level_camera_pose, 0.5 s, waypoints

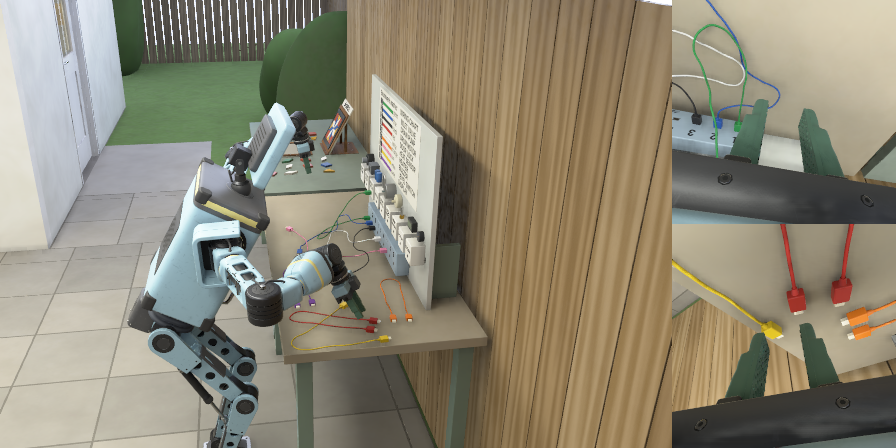R 77 1081 1759, 50 86 -11, 21 0 98, 30. L -114 906 2592, 20 98 3, -15 0 99, 30. Base. Camera 1160, 0 41 91, 100 0 0
R519770690550586489521500598030 L472727898520598503485500599030 B500500500

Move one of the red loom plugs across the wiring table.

R526786693549586489522500598030 L472726898
